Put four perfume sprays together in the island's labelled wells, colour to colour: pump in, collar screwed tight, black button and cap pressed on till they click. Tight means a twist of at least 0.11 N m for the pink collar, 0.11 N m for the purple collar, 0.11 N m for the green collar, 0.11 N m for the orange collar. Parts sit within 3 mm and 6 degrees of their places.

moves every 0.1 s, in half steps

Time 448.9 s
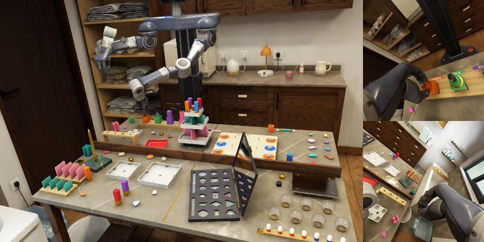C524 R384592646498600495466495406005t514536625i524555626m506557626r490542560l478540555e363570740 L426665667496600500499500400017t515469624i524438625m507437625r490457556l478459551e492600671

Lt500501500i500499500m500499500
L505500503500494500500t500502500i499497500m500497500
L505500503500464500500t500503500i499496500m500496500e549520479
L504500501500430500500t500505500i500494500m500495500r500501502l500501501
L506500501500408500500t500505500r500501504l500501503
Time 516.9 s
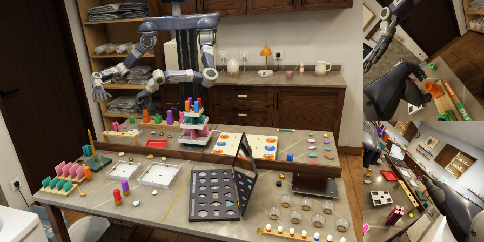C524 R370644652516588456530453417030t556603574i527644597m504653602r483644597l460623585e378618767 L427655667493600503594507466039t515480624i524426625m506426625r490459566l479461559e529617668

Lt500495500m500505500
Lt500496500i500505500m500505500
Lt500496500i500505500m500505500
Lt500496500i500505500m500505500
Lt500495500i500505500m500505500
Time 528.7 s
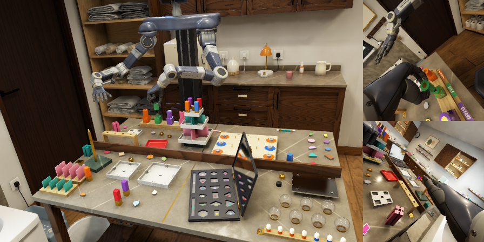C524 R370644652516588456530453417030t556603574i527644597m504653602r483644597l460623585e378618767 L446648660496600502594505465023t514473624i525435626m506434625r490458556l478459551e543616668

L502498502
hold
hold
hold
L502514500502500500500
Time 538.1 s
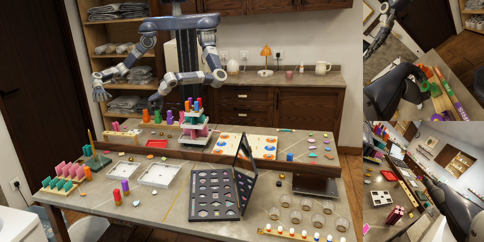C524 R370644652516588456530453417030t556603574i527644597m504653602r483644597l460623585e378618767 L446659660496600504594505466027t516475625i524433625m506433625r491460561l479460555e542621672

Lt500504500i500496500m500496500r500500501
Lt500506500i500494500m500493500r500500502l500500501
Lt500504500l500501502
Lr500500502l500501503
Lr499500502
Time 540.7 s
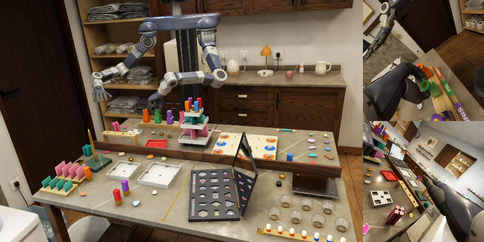C524 R370644652516588456530453417030t556603574i527644597m504653602r483644597l460623585e378618767 L446659660496600504594505466024t515474625i524434626m506435625r490459557l478460552e543621672

hold
L502504502t502486496m500505498r500499499l500499499
L502508502
hold
L502502502t501490497i499507498m500504498r500499500
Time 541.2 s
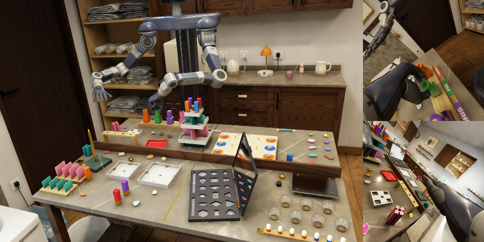C524 R370644652516588456530453417030t556603574i527644597m504653602r483644597l460623585e378618767 L446660660496600504594505466024t515473624i524434626m506435625r490458556l478458551e542621672

Lt500496500i500502500m500501500r499500500
Lt500501500i500499500m500499500r500501500
Lt500502500i500497500m500498500r500501500
Lt500503500i500496500m500497500
Lt500504500i500496500m500496500
Lt500506500i500494500m500492500r500502503l500500503
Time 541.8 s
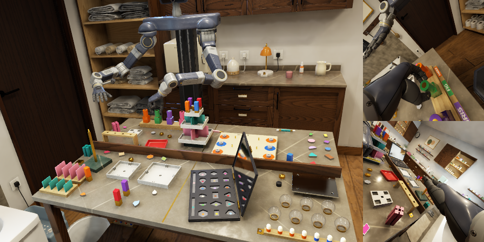C524 R370644652516588456530453417030t556603574i527644597m504653602r483644597l460623585e378618767 L446660660496600504594505466030t515477625i524431626m506433625r490459556l478458551e542621673

Lt500504500r500501506l501502505
Lr500501505l500501503
L502496502l501502505
L502478502r500499504e504488489
L505458503t501502500i499498500m500498500l501501504e505482485
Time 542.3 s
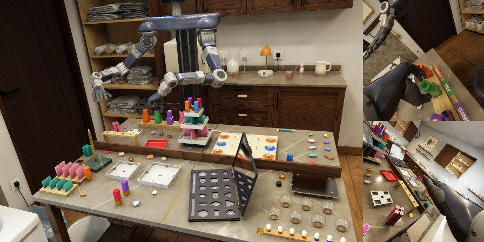C524 R370644652516588456530453417030t556603574i527644597m504653602r483644597l460623585e378618767 L446658660496600504594505466041t514481625i524425626m506425625r490460562l479461557e543620672

L512456508r500499503e508486490
L517462513t500503500i500497500m500497500r500500502e513492495
L522468516t500503500i500497500m500497500
L524472517t500503500i500497500m500497500
L522476518t500504500i500496500m500496500
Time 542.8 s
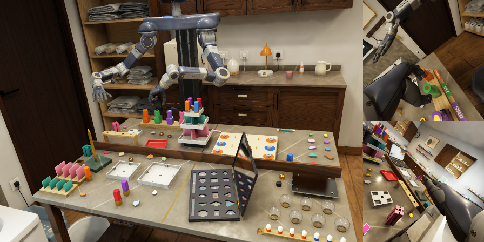C524 R370644652516588456530453417030t556603574i527644597m504653602r483644597l460623585e378618767 L450649663496600504594505466048t515485625i524422626m506421625r490460566l479461559e547618671

L522478518
L524476517t500505500i500495500m500495500
L524476517t500503500i500497500m500497500
L524476517t500505500i500495500m500495500
L524476517
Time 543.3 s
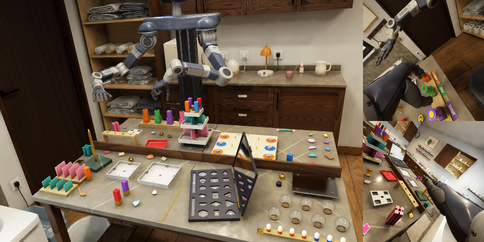C524 R370644652516588456530453417030t556603574i527644597m504653602r483644597l460623585e378618767 L455643667496600504594505466058t515490625i524416626m506416625r490460566l479461559e551619672

L522476518t500506500i500495500m500495500
L522476518i500496500m500496500
L524476517t500505500i500495500m500495500
L522478516
L513488511
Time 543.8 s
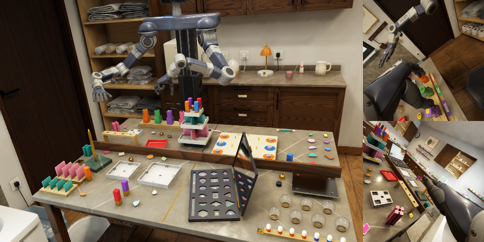C524 R370644652516588456530453417030t556603574i527644597m504653602r483644597l460623585e378618767 L461637671496600504594505466072t515497625i524410626m506409625r490460566l479461559e555618674

L505496505
hold
hold
hold
hold
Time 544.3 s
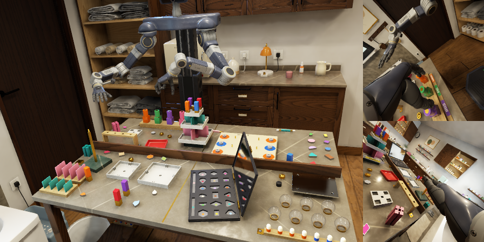C524 R370644652516588456530453417030t556603574i527644597m504653602r483644597l460623585e378618767 L462636672496600504594505466074t515498625i524408626m506408625r490460566l479461559e555618674

hold
hold
hold
hold
hold
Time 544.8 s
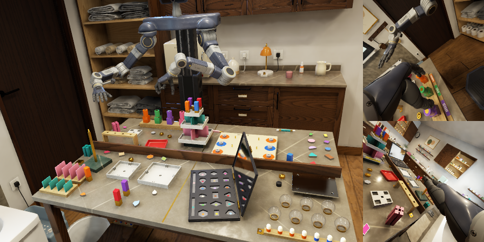C524 R370644652516588456530453417030t556603574i527644597m504653602r483644597l460623585e378618767 L462636672496600504594505466074t515498625i524408626m506408625r490460566l479461559e555618674

done
